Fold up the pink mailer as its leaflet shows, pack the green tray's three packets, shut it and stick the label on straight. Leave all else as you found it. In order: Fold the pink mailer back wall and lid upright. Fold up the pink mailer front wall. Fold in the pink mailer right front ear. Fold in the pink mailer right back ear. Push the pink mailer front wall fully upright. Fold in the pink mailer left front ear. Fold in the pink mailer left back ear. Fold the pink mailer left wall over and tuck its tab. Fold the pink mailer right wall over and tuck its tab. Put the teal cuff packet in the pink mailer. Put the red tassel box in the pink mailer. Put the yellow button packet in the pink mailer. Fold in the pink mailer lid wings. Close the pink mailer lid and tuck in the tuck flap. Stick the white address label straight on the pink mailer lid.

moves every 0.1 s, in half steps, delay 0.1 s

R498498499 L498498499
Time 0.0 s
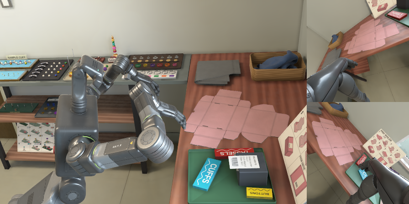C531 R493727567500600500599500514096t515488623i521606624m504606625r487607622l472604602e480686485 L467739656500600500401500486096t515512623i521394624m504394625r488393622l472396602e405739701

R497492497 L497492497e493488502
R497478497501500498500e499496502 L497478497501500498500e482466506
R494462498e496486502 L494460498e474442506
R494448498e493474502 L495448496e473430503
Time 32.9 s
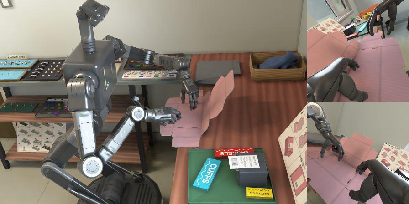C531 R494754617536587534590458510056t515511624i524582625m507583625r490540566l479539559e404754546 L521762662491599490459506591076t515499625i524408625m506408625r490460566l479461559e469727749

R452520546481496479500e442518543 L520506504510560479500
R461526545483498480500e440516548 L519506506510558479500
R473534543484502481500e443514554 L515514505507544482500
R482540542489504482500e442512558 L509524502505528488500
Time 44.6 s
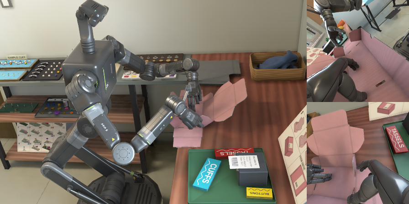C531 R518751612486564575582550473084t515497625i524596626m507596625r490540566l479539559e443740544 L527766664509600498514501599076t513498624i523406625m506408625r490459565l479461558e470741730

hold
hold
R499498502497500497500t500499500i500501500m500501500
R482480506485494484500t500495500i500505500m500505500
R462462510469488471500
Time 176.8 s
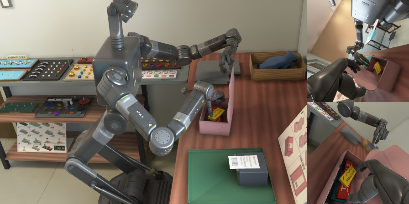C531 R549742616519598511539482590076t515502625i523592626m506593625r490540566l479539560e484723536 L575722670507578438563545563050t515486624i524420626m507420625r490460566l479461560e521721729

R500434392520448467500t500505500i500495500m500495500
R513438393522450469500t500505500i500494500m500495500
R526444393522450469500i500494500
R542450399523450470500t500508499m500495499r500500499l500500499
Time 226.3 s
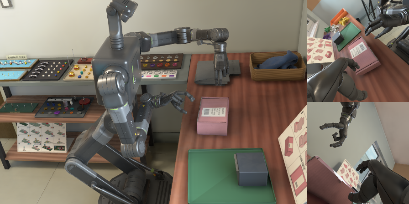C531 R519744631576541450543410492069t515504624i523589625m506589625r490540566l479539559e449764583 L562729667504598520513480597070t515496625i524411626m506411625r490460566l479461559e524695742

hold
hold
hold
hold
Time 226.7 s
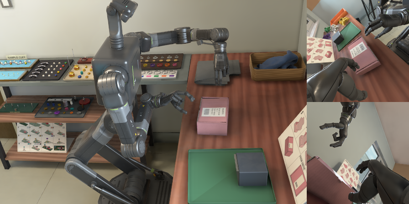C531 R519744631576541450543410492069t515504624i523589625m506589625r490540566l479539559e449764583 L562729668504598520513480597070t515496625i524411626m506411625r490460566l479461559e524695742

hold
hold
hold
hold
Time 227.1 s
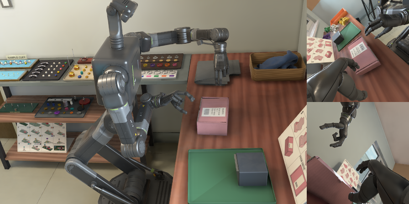C531 R519744631576541450543410492069t515504624i523589625m506589625r490540566l479539559e449764583 L562729667504598520513480597070t515496625i524411626m506411625r490460566l479461559e524695742

hold
hold
hold
hold
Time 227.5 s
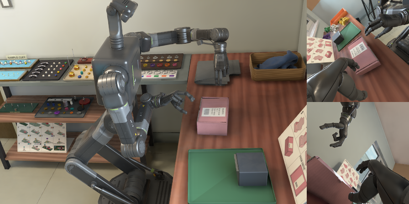C531 R519744631576541450543410492069t515504624i523589625m506589625r490540566l479539559e449764583 L562729667504598520513480597070t515496625i524411626m506411625r490460566l479461559e524695742

done
